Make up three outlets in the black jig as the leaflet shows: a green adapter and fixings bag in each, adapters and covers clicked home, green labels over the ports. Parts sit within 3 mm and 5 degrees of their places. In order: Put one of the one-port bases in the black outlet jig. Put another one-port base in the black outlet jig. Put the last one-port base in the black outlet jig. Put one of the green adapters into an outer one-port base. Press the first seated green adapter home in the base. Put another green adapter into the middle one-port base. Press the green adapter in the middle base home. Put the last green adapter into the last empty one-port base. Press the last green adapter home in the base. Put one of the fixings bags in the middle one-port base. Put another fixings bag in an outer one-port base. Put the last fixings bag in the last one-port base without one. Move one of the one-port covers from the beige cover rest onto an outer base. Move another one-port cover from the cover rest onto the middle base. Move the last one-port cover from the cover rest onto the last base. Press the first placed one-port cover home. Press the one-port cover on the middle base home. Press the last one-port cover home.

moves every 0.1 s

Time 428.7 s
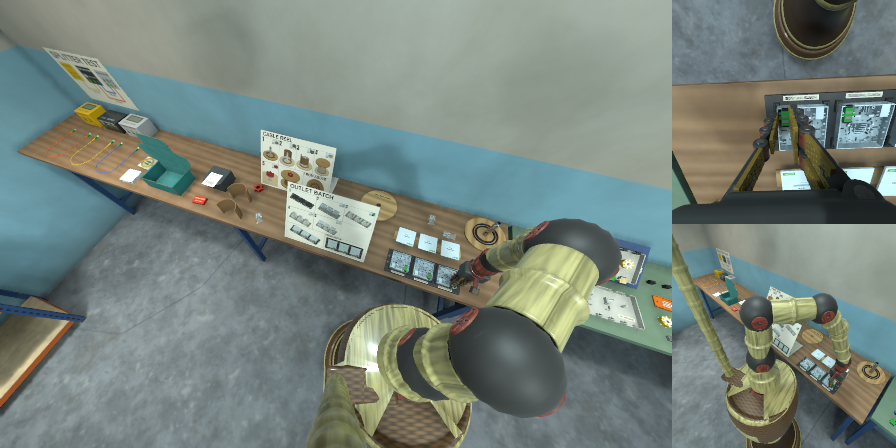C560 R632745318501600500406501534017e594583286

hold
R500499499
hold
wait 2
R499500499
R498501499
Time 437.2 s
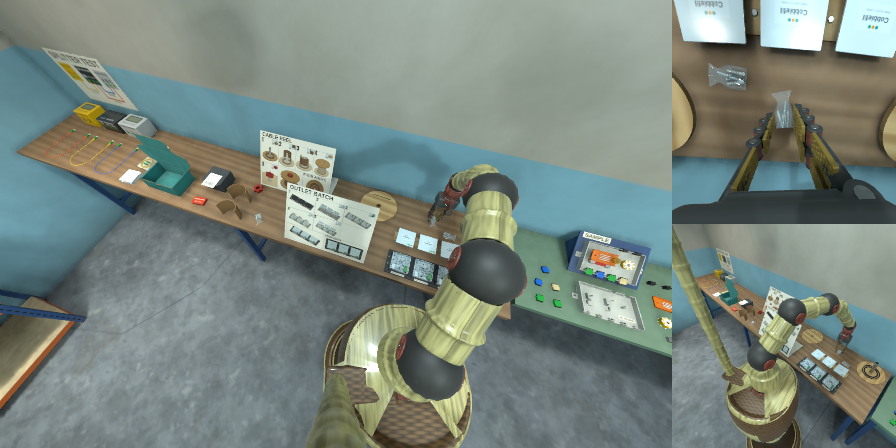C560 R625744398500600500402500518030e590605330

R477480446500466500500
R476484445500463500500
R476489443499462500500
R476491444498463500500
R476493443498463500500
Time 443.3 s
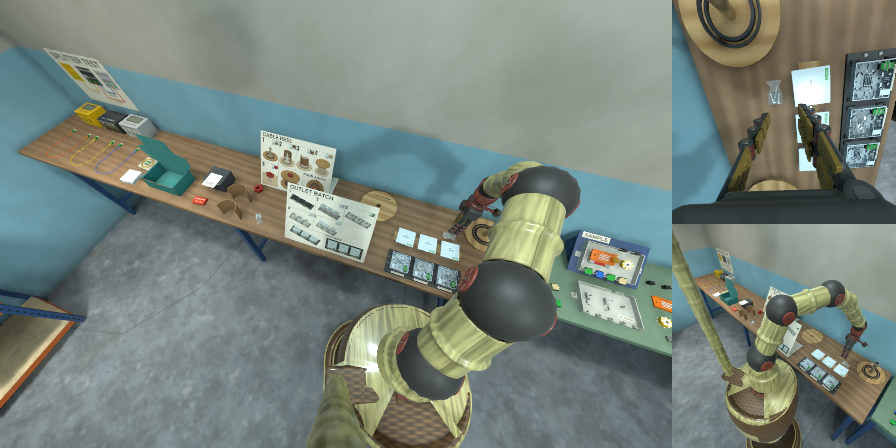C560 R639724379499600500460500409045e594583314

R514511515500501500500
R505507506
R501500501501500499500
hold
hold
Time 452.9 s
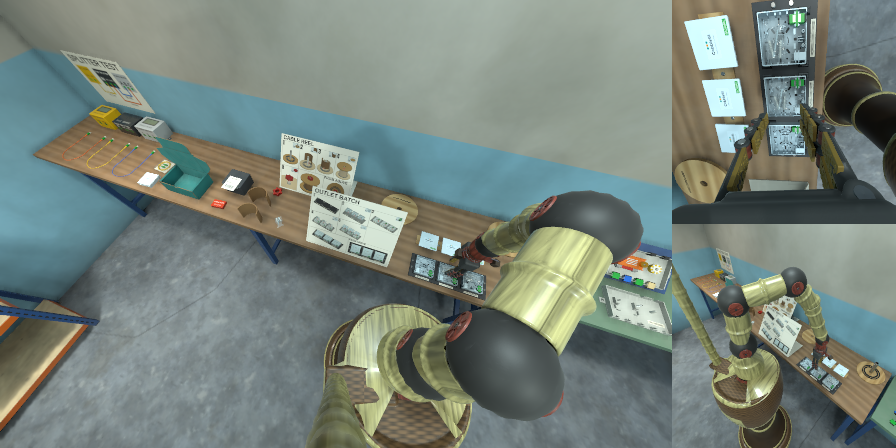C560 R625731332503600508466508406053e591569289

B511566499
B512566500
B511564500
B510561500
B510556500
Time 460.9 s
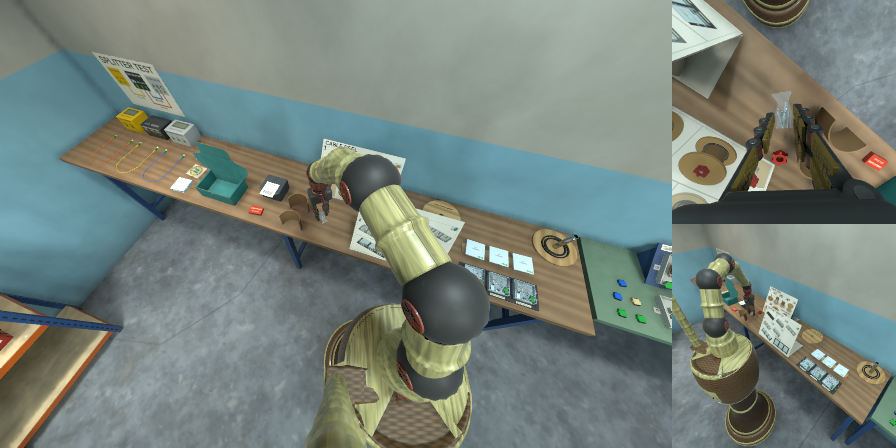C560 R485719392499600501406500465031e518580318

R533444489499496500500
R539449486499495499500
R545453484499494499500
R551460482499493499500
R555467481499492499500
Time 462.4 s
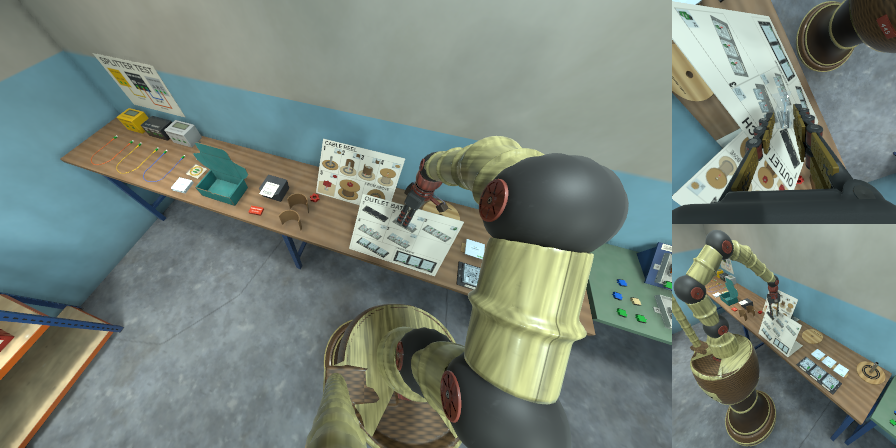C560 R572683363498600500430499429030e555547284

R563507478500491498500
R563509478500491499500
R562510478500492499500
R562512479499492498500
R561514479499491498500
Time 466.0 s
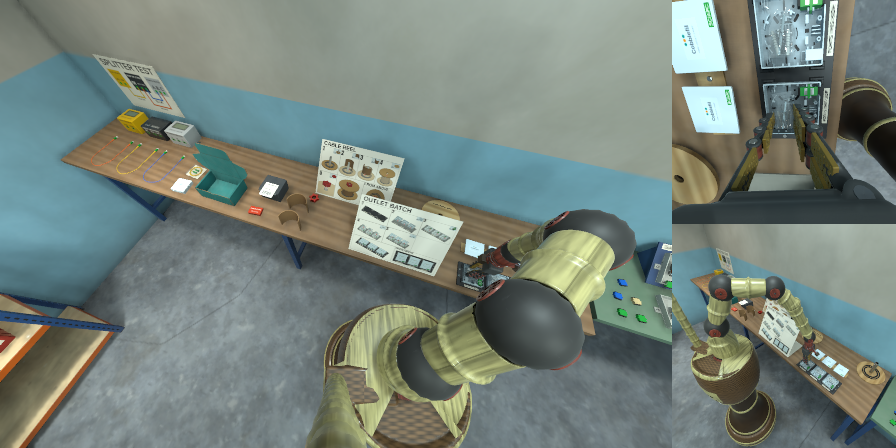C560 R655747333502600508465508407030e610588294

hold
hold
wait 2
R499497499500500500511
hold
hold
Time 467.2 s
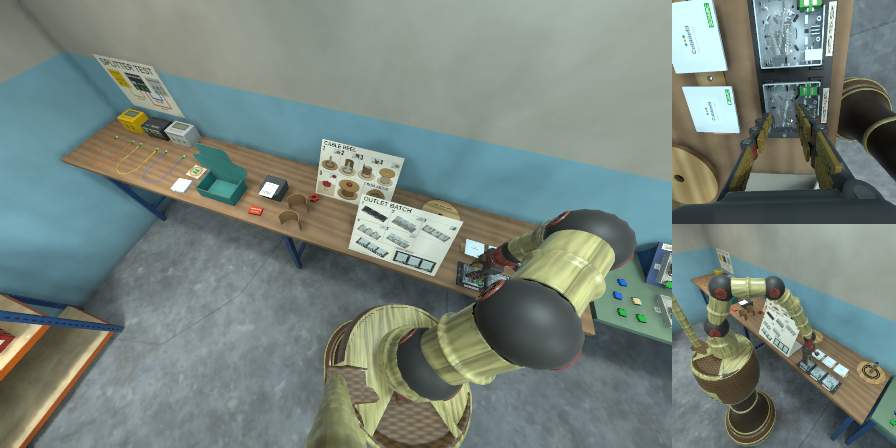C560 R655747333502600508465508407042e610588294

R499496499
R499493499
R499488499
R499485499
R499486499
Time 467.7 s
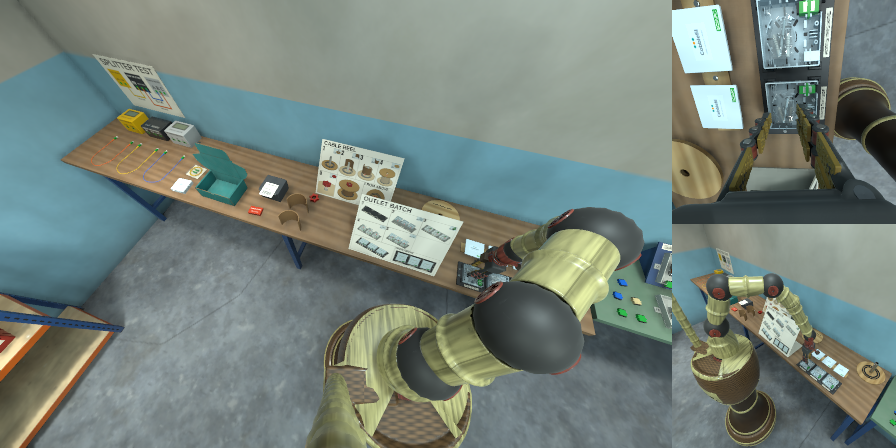C560 R655742333502600508465509407042e608585293

R499492499
hold
hold
hold
R501489503499493496540
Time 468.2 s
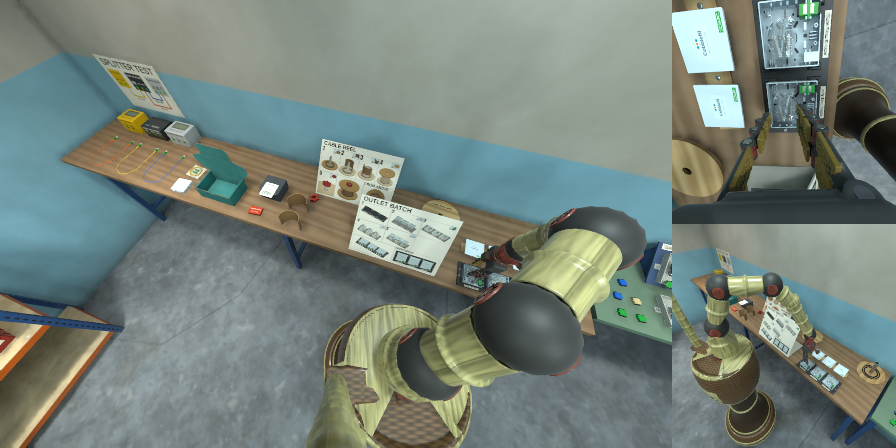C560 R655741333503600508466508406042e608584293

R503480507497485492540
R505480511496479488540
R506488513497475486540
R507492515498474486540
R508494515499474486540
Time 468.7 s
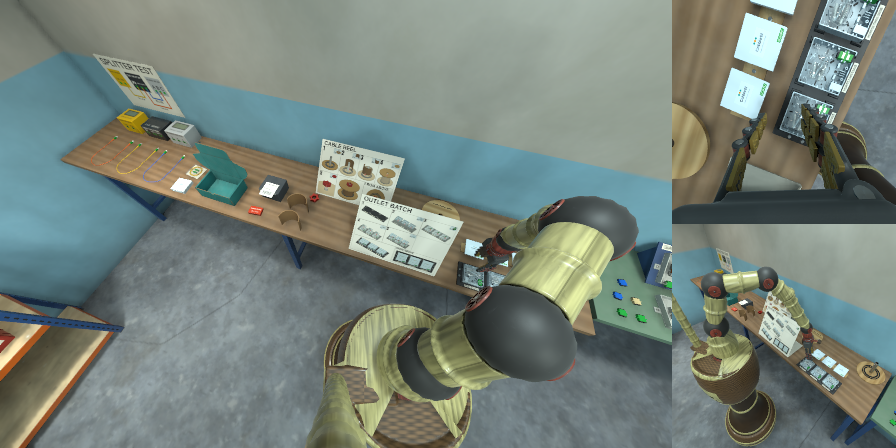C560 R659734339520598507505507400057e602579295

R507495515501474486538
R506495514502474486500
R506495513504475486500
R506496513505475487500
R506497513506476488500
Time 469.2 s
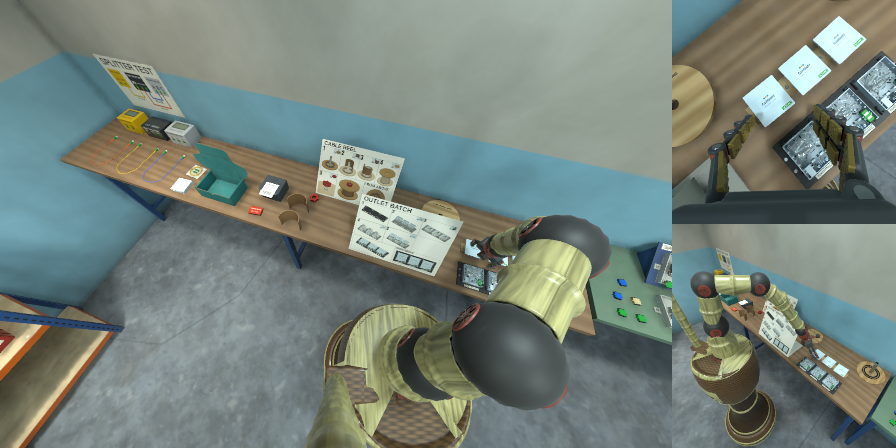C560 R664733348537589528556503417095e594585289

R506498513507476489500
R505499513508477490500e503517488
R506500513509477490500e513512495
R507502512509478491500
R506503511509479492500
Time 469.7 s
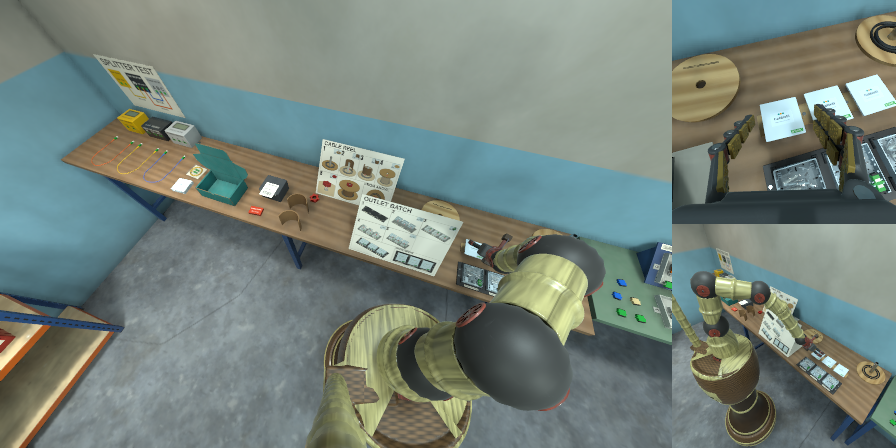C560 R667734356534578553584500445095e597593284

R503507507508484495500
R501509504506489497500
R500506502504494498500
hold
hold
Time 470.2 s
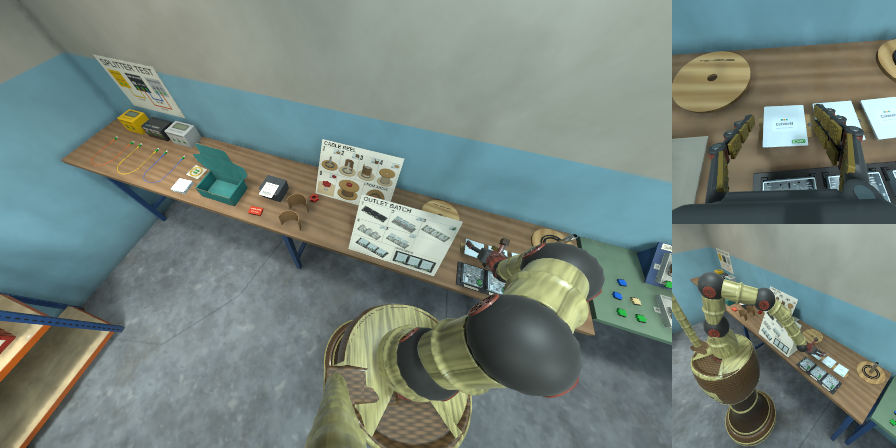C560 R667738358527571565592499462095e602599283

hold
R501501500504500499500
R502505503509500497500e506519500
R501513504512500496500e513526503
R501518504512500495500
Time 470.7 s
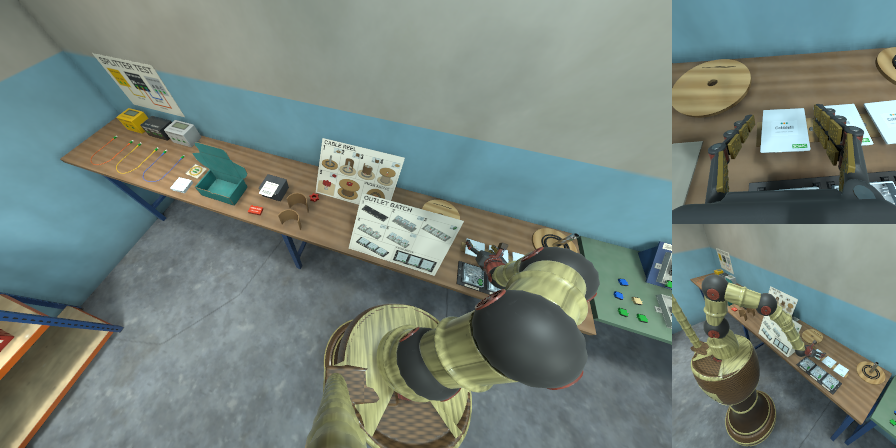C560 R668740360530561574593500462095e605604283

R500517502508500497500e511527504
R499513500e509517505
R499510498
R498507498
R499502499
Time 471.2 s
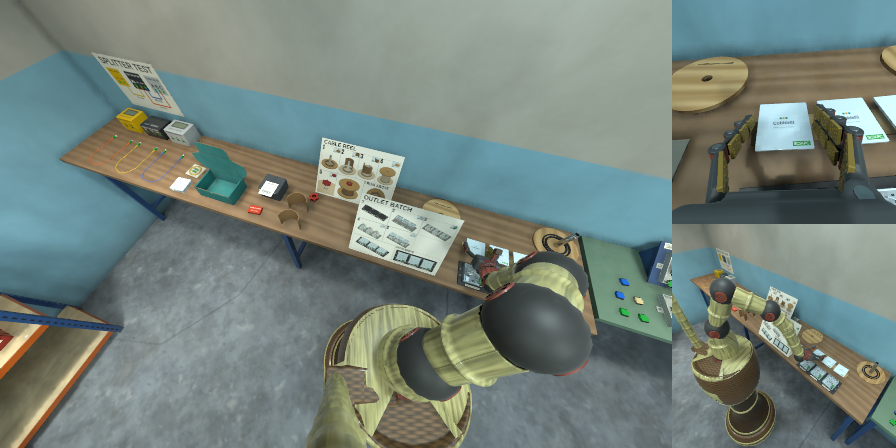C560 R668746361531556577593501462095e609612284

hold
hold
hold
R499498499500500499484
hold
hold
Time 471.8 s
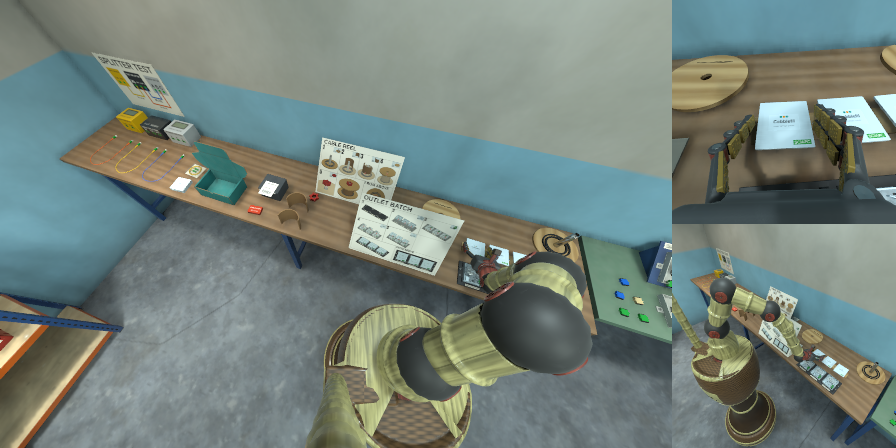C560 R668747361531556576593500462095e609613284

hold
hold
hold
hold
hold
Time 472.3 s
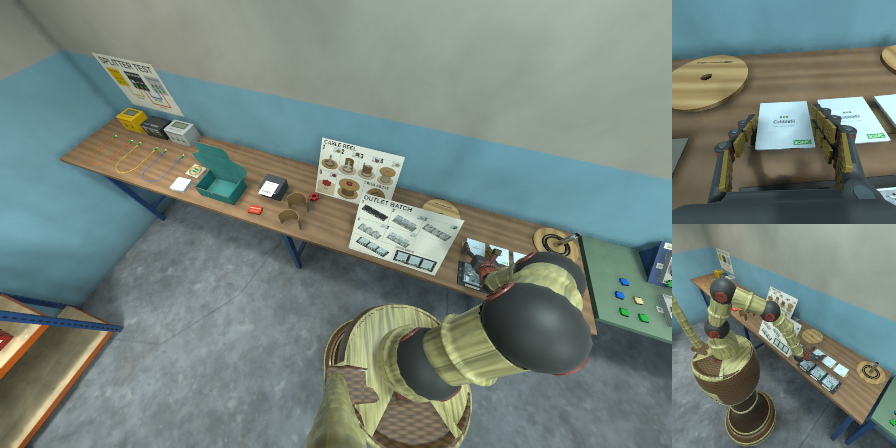C560 R668747361531556576593500462085e609613285

hold
R499498499500500500490
R499491498
R498479495
R493472482
R487471463500499500500
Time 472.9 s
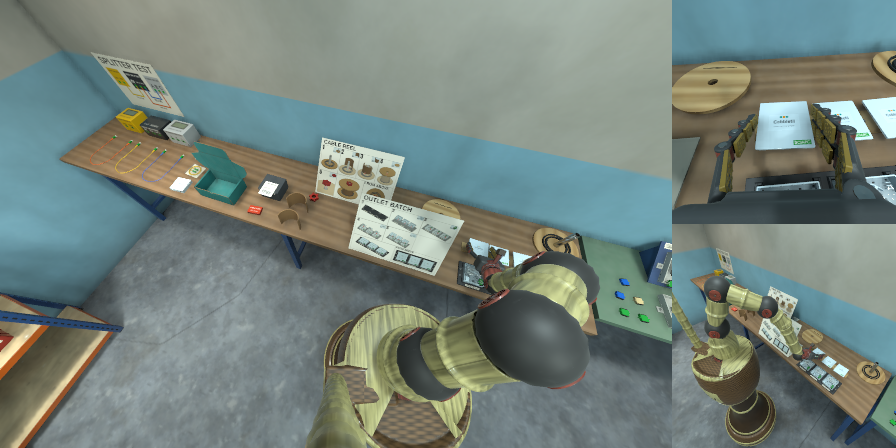C560 R667740357532557576592500462085e606606281

R481477448500498500500
R480485442501497500500
R482497447
R486508457500498501500
R490515472
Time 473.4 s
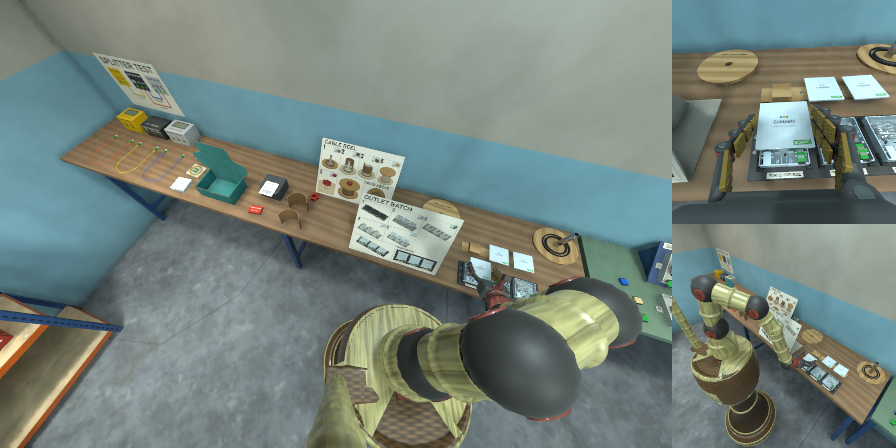C560 R659735332529556577594500465085e605598267

R494516487
R497511496
hold
R499499498
hold
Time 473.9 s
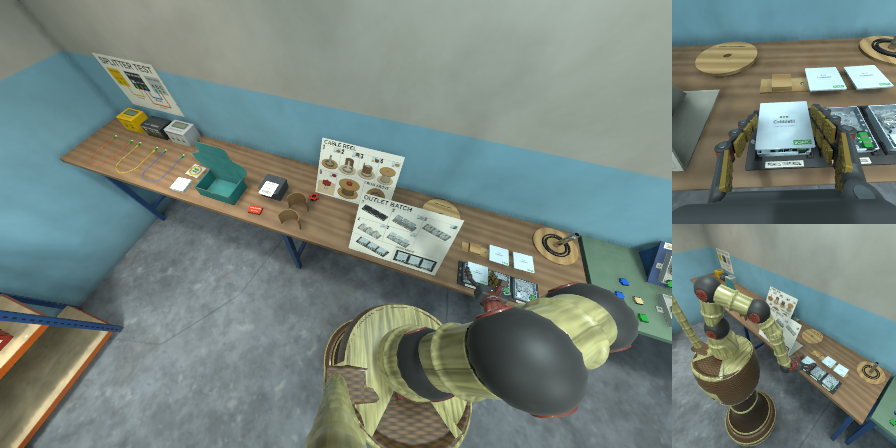C560 R657740328528557577594500465085e607602265

hold
R499501499
R498504500500499499500e507505502
R498505500e510505503
R499504499
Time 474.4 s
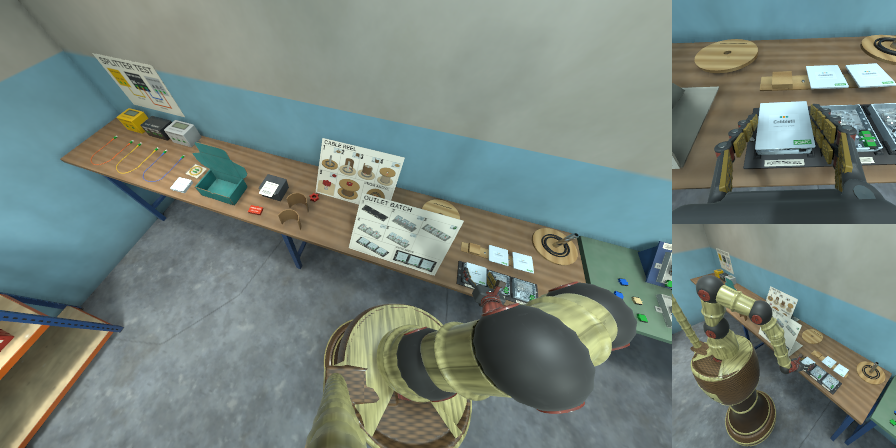C560 R657744328528556578594499466085e609604266

R498504499
R496503499
R497502499
R499501499
R499501499
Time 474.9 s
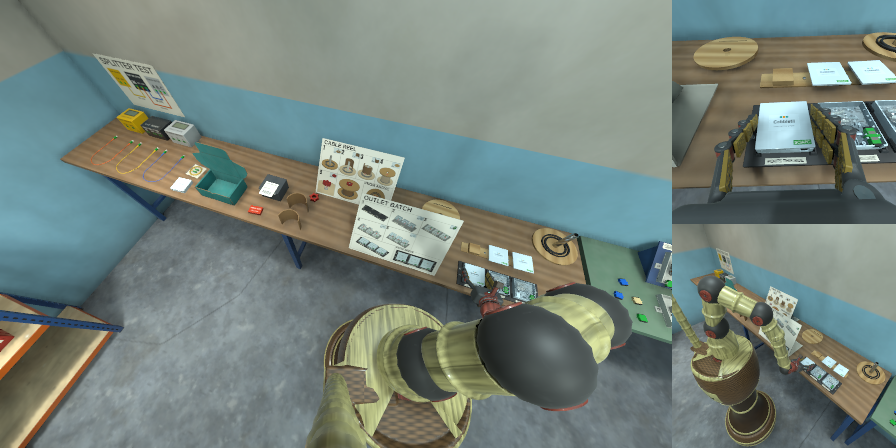C560 R656746328528556578594500466085e610606266

hold
hold
R499500499500500500510
R499500499500500500508
hold
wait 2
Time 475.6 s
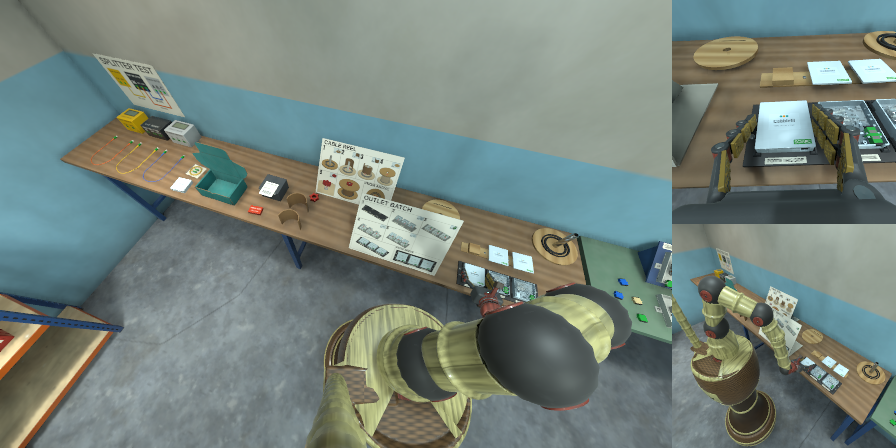C560 R656746328528556578594500466093e610606266

hold
R499492499
R499483499
R506474503
R516468509
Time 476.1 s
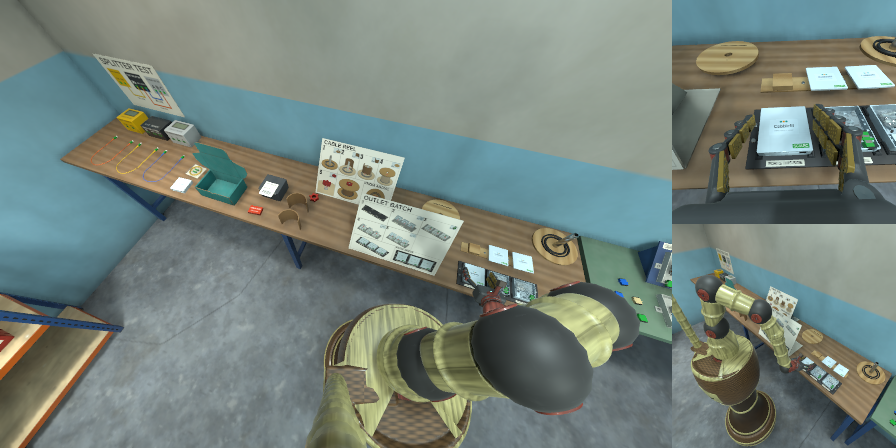C560 R656742328528556578594500466093e608601266

R530470517
R541478523501500500500
R547487526
R548493526501500499500
R544497523501501499500
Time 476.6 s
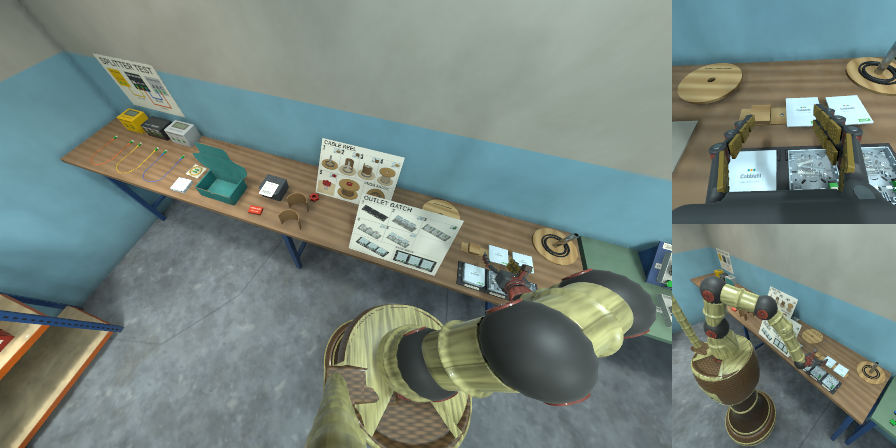C560 R679731341528555578594500466093e614599271

R537502519501501499500
R527507514
R515512508
R506510503
R501504500
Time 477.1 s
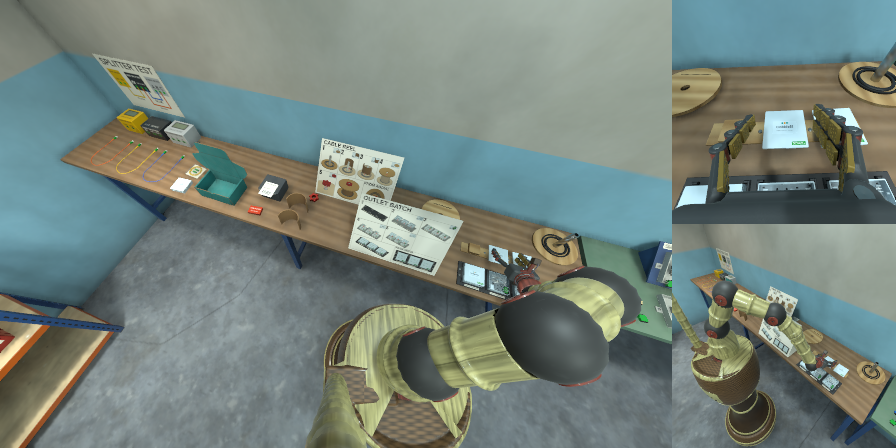C560 R691736348528555579594500466093e621608274

hold
hold
hold
R501507507
R503516513
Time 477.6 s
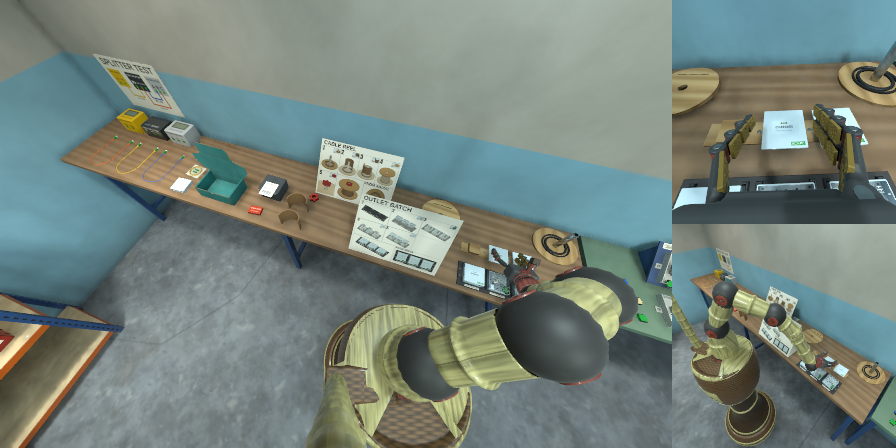C560 R692737349529555579594499466093e622610276

R502521511500500501500
R501519504
R499515499
R498509498
hold
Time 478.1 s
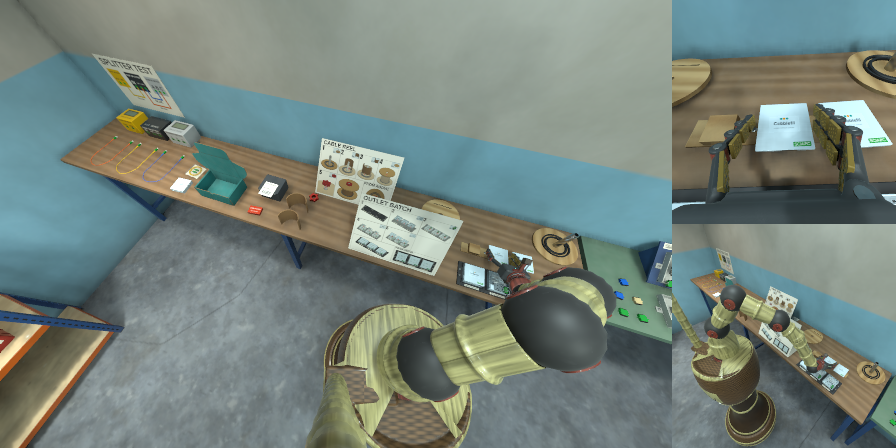C560 R693748352528555579594500466093e624619278

hold
R499498499
R499499499
hold
hold
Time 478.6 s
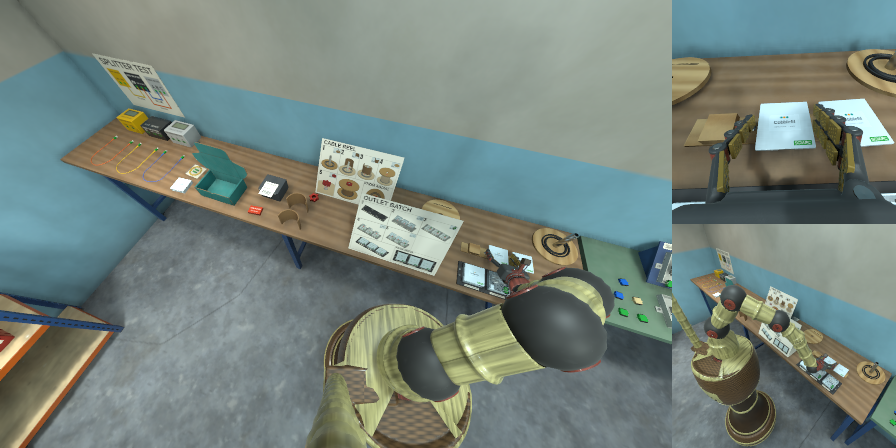C560 R693748352528555579594500466093e624619278

R499498499500500500486
hold
hold
hold
hold
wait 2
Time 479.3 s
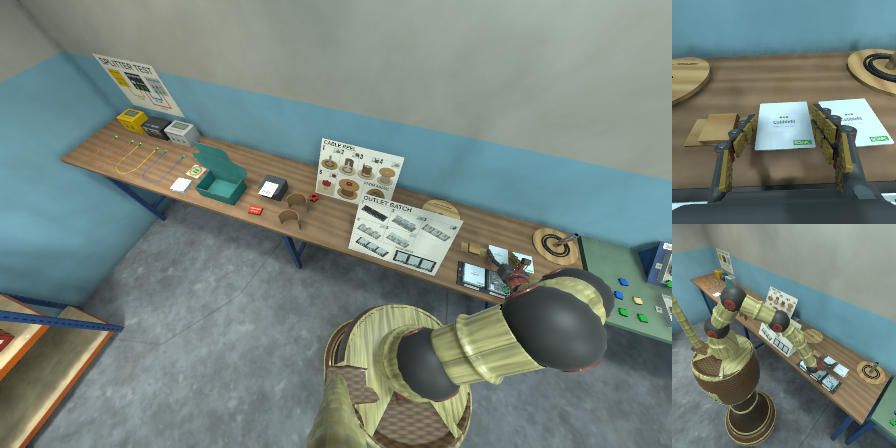C560 R693748352528555579594500466086e624619278

hold
hold
R499498499500500499490
R498491498
R497479495
R493471482
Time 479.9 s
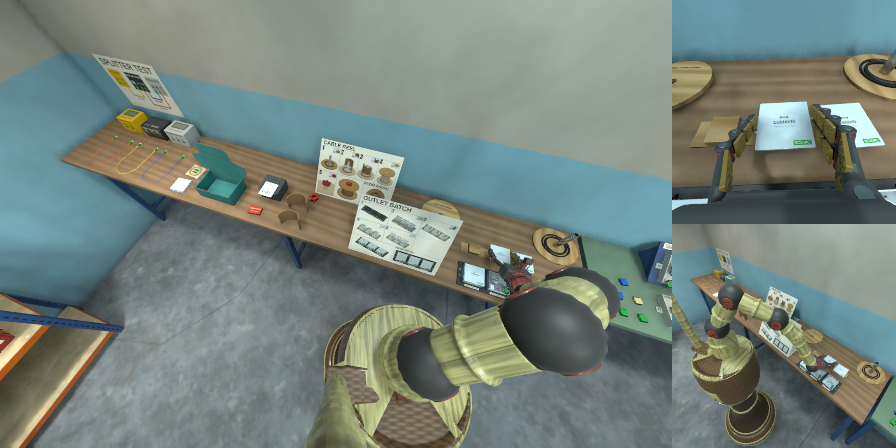C560 R692743350529555578594499465085e622616277

R486471462
R481477448
R479485442501499501500
R481497447
R485508457
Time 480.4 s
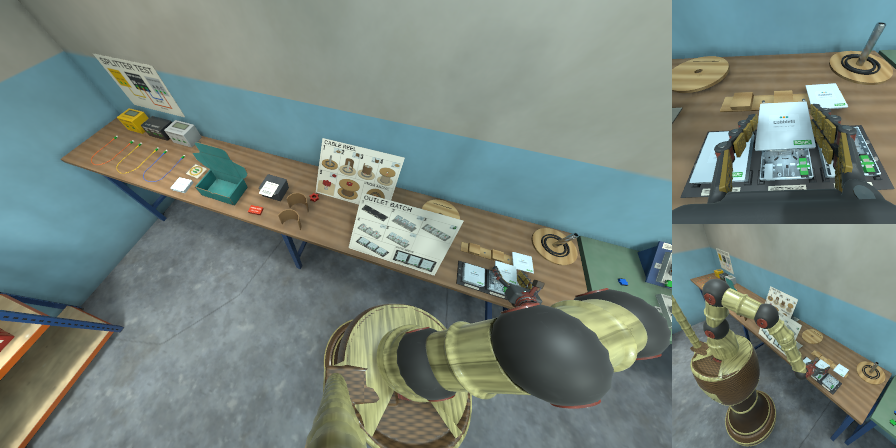C560 R684735325529554579594500466085e619603263

R490514472500499500500
R494515486
R497511496
hold
hold
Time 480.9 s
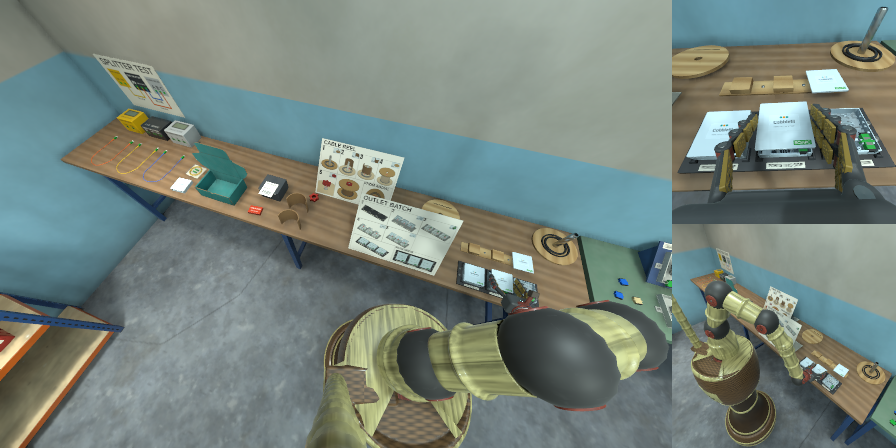C560 R681741320528555579594500466085e620608259

R498498498
hold
hold
R501501499
R501504499
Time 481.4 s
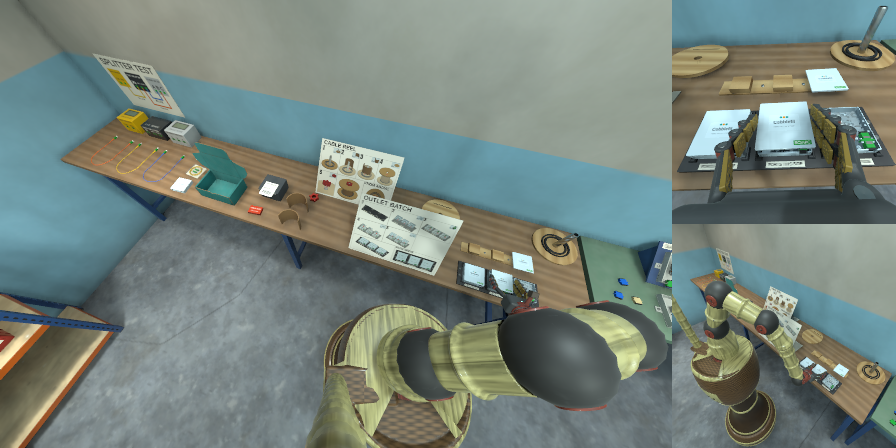C560 R682742320528555579594500466085e621608259

R500505499
R500504499
R498504499
R497503499
R498502500
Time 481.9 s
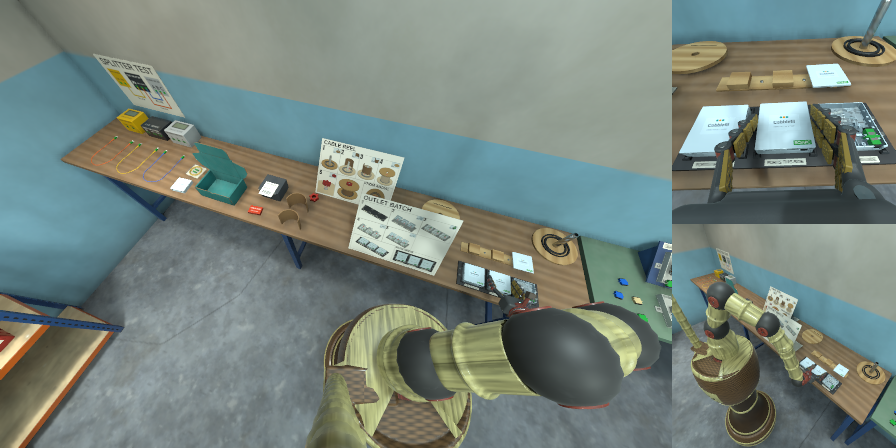C560 R681745319528555579594500466085e621611259

R499501500
R499500499
hold
hold
R499500499500500500510
R499500499500500500508
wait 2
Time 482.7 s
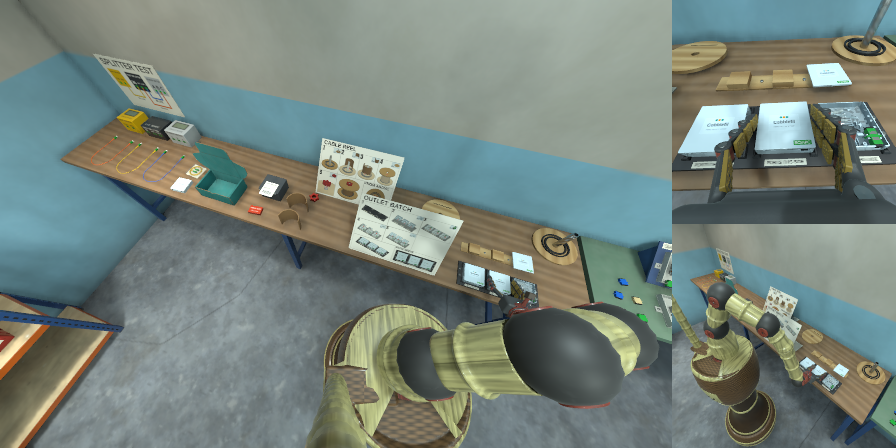C560 R682746320528554579594500466086e622612259

hold
hold
R499496499
R498487499
R501478500
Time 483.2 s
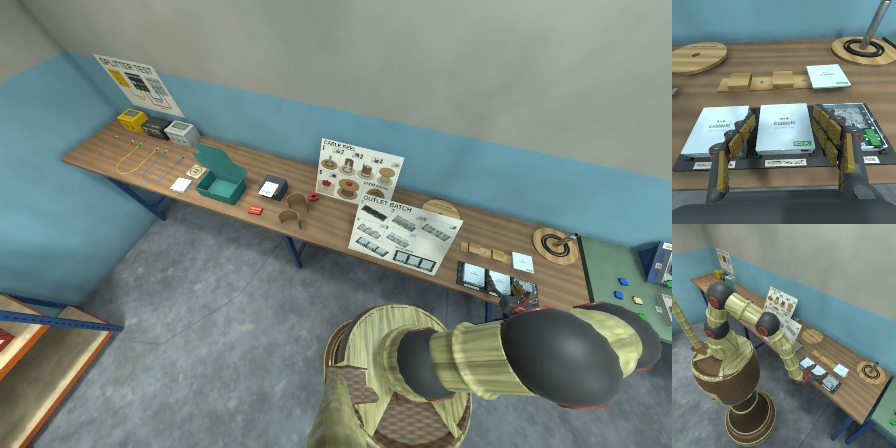C560 R681743320528554579594500466093e621610259

R511470506
R523468512500499500500
R536473519
R544482524500498500500
R547490525
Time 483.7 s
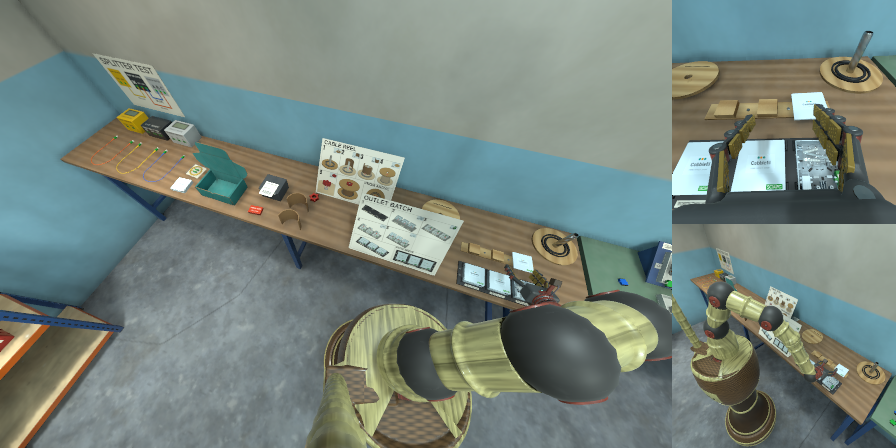C560 R696732327527555579595500468093e625604263

R547494524
R541499521501500500500
R533504517
R521510511500500499500
R511512506
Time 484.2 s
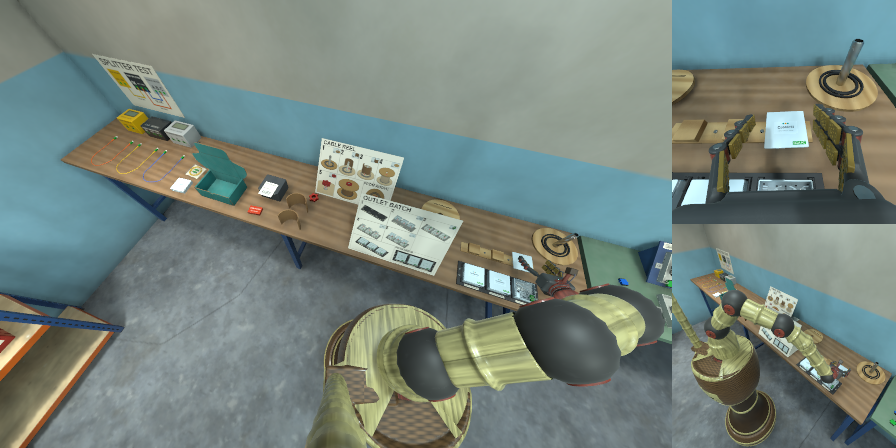C560 R716735338525555580595501470093e633614268

R503508501
hold
hold
hold
R500507507
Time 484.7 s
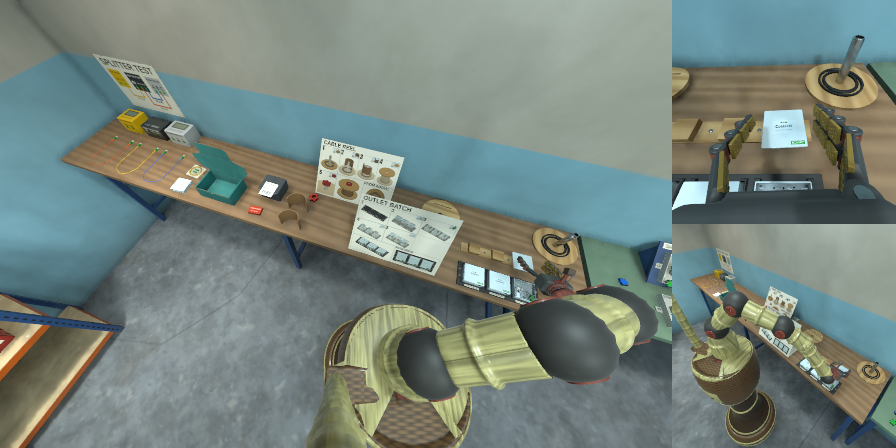C560 R717737339526555580595500469093e635617268

R502516515
R501521512
R500520505
R498515499
R498509498
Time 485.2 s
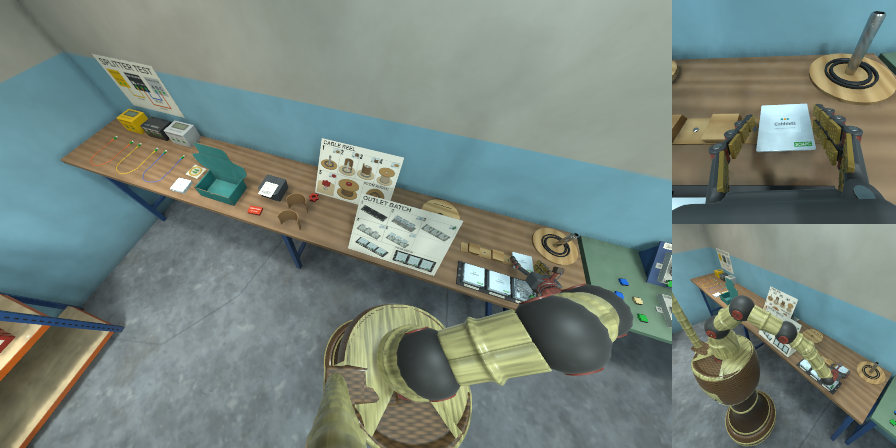C560 R718747343526555580595500469093e636627271

R499503499
hold
hold
hold
R499497498500500499486
hold
